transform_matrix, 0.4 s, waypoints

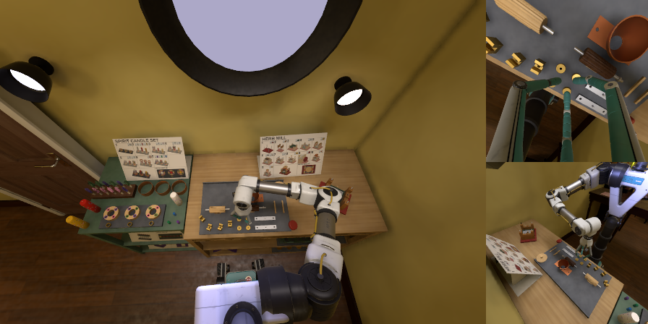R 378 -40 86, 0 -1 -100, 0 -100 1, 28, tips 0 -20 200, 17 11 200, -18 11 199. Base. Camera 46 -13 1184, 54 -4 -84, -8 -100 0
matrix: 1.000 -0.002 -0.004 0.378 -0.002 -1.000 -0.007 -0.040 -0.004 0.007 -1.000 0.086; gripper: 0.028; thumb: 0.000 -0.020 0.200; index: 0.017 0.011 0.200; middle: -0.018 0.011 0.199
base: 0.000 0.000 0.000

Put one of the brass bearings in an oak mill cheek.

matrix: 0.999 -0.043 -0.004 0.365 -0.043 -0.999 0.003 0.029 -0.004 -0.003 -1.000 0.066; index: 0.018 0.011 0.200
